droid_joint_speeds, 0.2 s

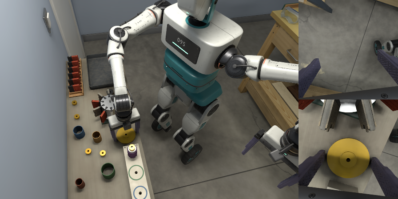R joints 93 -7 -111 59 -76 73 -12, 502 64 873, 0 0 -100, -97 25 0, 103. L joints 35 119 -25 100 116 -98 -3, 275 549 1127, 0 0 -100, 0 -100 0, 128. Torso joints 380. Base. Camera 739 494 1812, -39 -45 -80, -79 62 4

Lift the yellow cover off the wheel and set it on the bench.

[0.00, 0.00, 0.00, 0.00, 0.00, 0.00, 0.00, 0.19, 0.00, 0.00, 0.00, 0.00, 0.00, 0.00, 0.00, 0.00, 0.000, 0.000, 0.000, 0.00]
